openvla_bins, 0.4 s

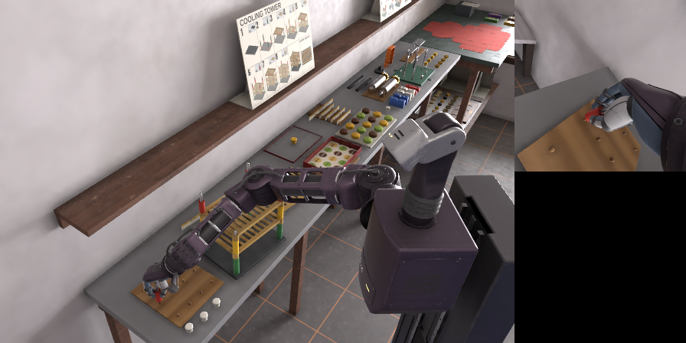R -278 340 1248, -1 79 61, -96 -17 20, 11, tips 13 27 105, 21 49 105, 6 52 106, -8 34 53, -17 33 47. Base. Camera 1090, 1 -79 -61

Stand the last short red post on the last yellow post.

159 76 108 128 98 105 0 128 128 128 128 128 128 128 128 128 128 128 127 128 128 127 128 128 128
